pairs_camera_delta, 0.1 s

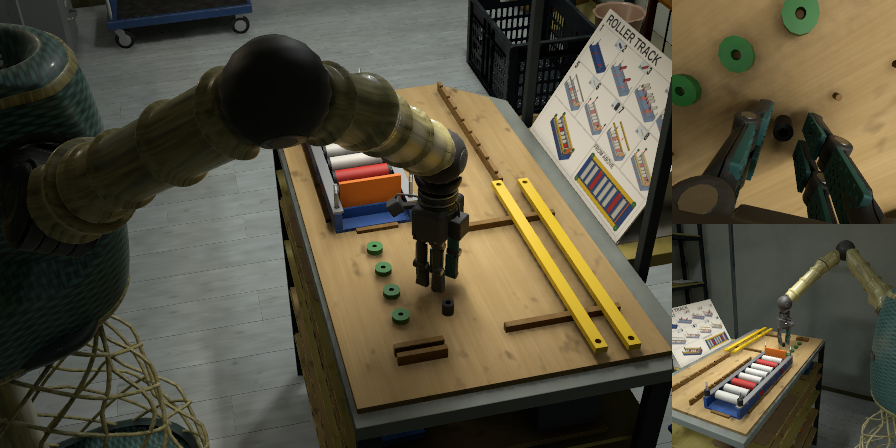R 171 81 1455, 6 80 59, 58 -51 63, 32. Base. Camera 989, -5 -80 -60

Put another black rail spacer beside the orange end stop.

position x=+1 y=+7 z=+5 rotation rx=+0.1 ry=+0.0 rz=+0.0 | base forward=+0 left=+0 turn_left=+0.0
